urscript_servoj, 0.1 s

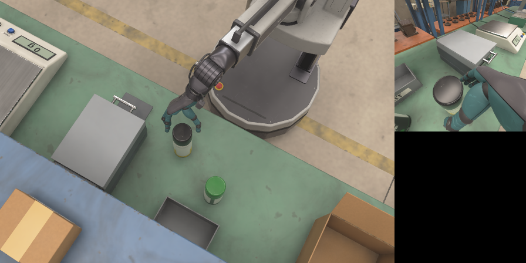R joints 8 106 69 -8 -71 73, 707 -86 165, 40 41 -82, 39 -89 -25, 89, tips 15 -5 122, 21 99 120, 4 100 123, -12 100 120, -28 98 100. Torso joints 545. Camera 1099 155 1544, -28 -13 -95, -49 87 2
servoj([0.1401, 1.8554, 0.069, -0.1348, -1.2390, 1.2693])
rq_move(10)
set_thumb([0.015, -0.005, 0.122])
set_index([0.021, 0.099, 0.120])
set_middle([0.004, 0.100, 0.123])
set_ring([-0.012, 0.100, 0.120])
set_little([-0.028, 0.098, 0.100])
set_torso([0.545])

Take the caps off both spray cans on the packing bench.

servoj([0.1190, 1.8286, 0.081, -0.1495, -1.2133, 1.2964])
rq_move(37)
set_thumb([0.015, -0.004, 0.122])
set_index([0.021, 0.101, 0.120])
set_middle([0.004, 0.099, 0.123])
set_ring([-0.013, 0.100, 0.119])
